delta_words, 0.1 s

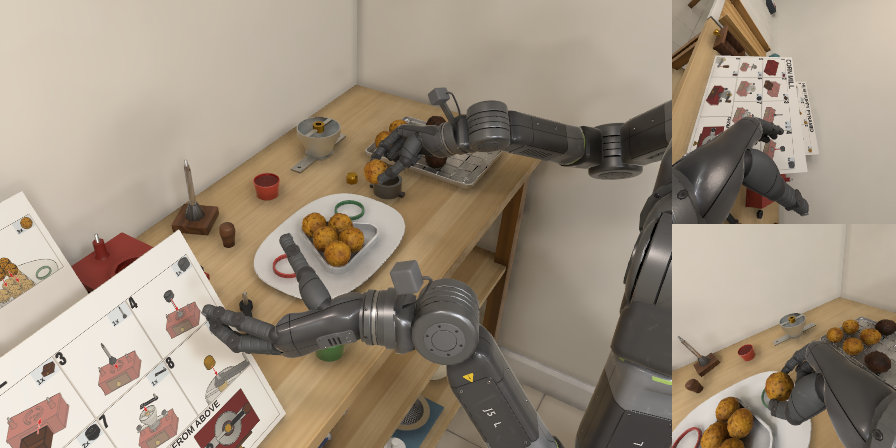R 73 664 1042, -73 66 -20, -25 2 97, 26, tips 15 18 124, 15 72 125, 7 45 63, -10 42 56, -22 42 51. L -100 502 559, -70 -14 70, 69 -37 62, 96, tips 15 12 123, 21 -106 124, 4 -106 125, -13 -107 122, -28 -104 102. Base. Camera 772, -1 61 80, 100 1 0

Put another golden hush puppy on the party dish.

R left 15 down 22 near 50 tipaway 1 ccw 2 tipleft 1 close 15t501512498i501489498m500499500r499500501l500500500 L up 1 tipaway 0 B500500500
